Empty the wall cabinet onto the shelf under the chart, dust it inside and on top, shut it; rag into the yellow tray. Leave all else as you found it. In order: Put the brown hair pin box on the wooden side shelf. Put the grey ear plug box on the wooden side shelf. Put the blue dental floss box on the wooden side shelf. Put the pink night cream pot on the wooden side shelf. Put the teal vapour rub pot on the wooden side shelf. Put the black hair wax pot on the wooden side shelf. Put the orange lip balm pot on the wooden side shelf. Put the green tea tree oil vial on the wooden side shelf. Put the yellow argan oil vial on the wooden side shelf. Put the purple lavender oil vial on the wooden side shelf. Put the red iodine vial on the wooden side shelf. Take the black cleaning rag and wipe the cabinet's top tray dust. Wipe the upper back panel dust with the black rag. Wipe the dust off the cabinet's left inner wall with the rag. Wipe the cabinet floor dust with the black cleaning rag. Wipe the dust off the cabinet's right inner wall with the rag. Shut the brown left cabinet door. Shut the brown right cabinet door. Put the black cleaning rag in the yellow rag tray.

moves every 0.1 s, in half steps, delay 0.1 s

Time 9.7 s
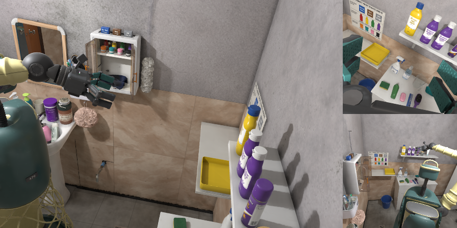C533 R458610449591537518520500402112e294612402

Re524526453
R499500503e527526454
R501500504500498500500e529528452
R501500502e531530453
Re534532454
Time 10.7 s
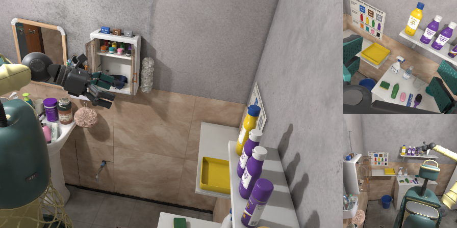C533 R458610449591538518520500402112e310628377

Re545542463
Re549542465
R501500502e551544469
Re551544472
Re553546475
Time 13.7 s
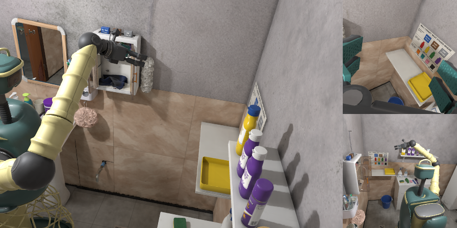C533 R469610536567538564569500428112e414652399

R499500503 B501500580
B501500579
B501500577
B500500572
B500500569
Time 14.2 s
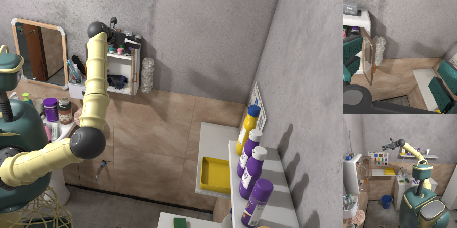C533 R455610583545538581588500452112e443651435

B501500564
B501499558
R502500499 B501499552
B501499545
B501499538
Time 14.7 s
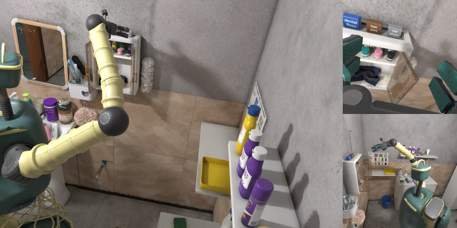C533 R434610614525538589596500474112e457651467

B501499530
R501500497 B500499522
B500499514
R501498497
hold
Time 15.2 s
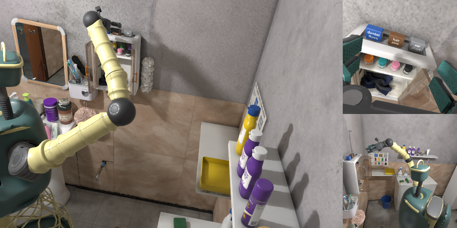C533 R422610626515538591599500484112e461652483

hold
hold
hold
hold
hold
R500502512
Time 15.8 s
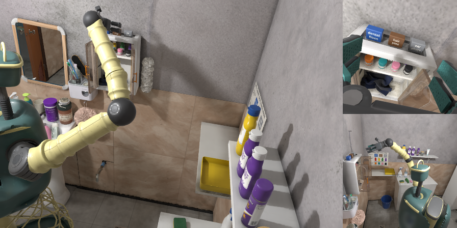C533 R423610626515538591599500484112e461652483

R500506526498500501500
R501510552496500501500
R502514573496500501493
R505518588496498501500
R505520592496498501460
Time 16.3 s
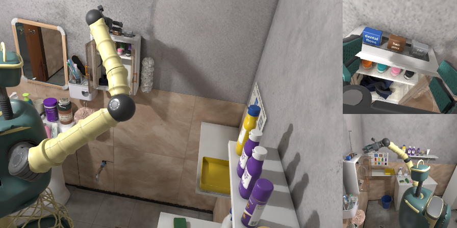C533 R424612636515540590599500484110e460651491

R507524579497500499462
R507526565500500500463
R505522552
R508520545
R504520543
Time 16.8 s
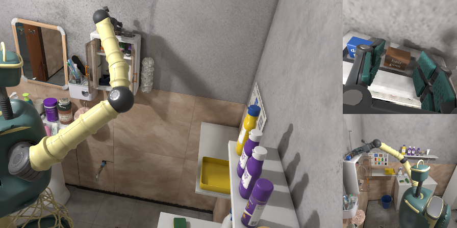C533 R426619656513543589599500485058e457652507

R505518540
R503514534e499510527
R504512524e500510522
R503508512
hold
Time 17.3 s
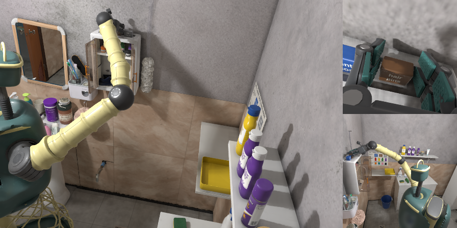C533 R427623666513542590599500485058e456654515

hold
R497498499500500500486
hold
hold
hold
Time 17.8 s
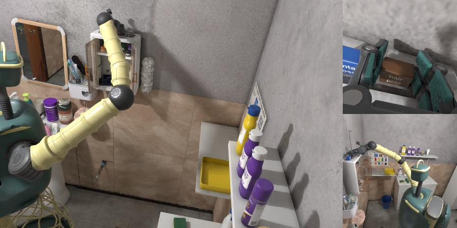C533 R428624667513542590599500485049e456654515

hold
R500500500500500500494
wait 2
R500488500
R499476498
R497462485
R497456471
R504458452
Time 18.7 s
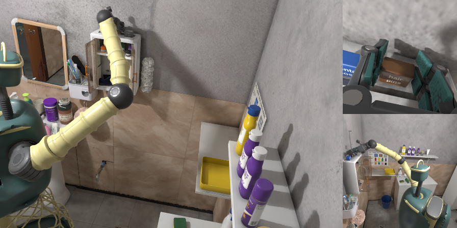C533 R428619666513542590599500485049e455652515

R507468441
R505480449
R501488468
R500494488
hold
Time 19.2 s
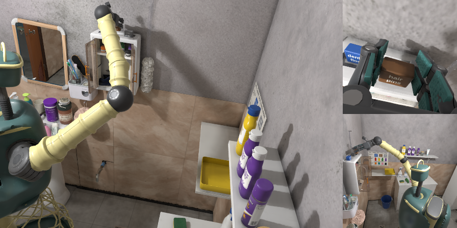C533 R429611653513542590599500485049e456650506

hold
hold
R510500493500504500500
R526500485500506500500
R550500470500508500500
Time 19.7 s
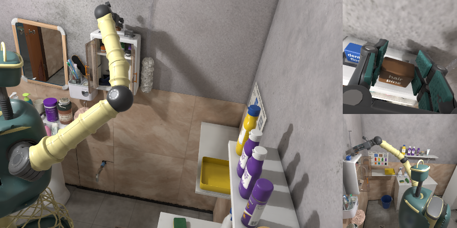C533 R429611652514542589599500484049e456650505

R572502457500512500500
R587504450500514500500e523516454
R591506450499516498500e524518453
R595512452499516498500e523518451
R596520454500518500500e520518451
